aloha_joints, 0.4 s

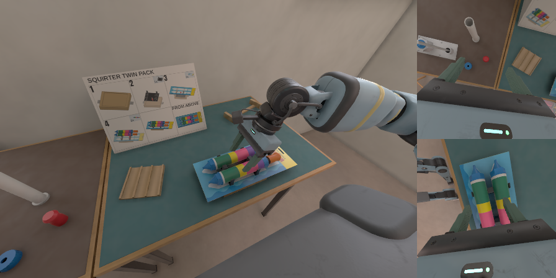R joints 119 67 -83 128 -81 74 -30, 422 -222 116, 5 36 -93, 100 -2 5, 70. L joints 145 68 -82 125 -89 99 56, 465 322 271, 41 7 -91, 1 -100 -8, 93. Torso joints 323. Base. Head -22 45. Camera 215 -31 463, 65 -27 -71, -38 -93 0
[2.524, 1.179, -1.429, 2.181, -1.561, 1.729, 0.981, 0.84, 2.083, 1.174, -1.449, 2.227, -1.405, 1.296, -0.524, 0.64, 0.323, 0.000, 0.000, 0.000, -0.390, 0.790]

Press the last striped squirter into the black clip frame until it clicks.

[2.526, 1.179, -1.429, 2.179, -1.560, 1.730, 0.979, 0.84, 2.263, 0.984, -1.452, 2.274, -1.589, 1.427, -0.251, 0.73, 0.322, 0.000, 0.000, 0.000, -0.389, 0.790]
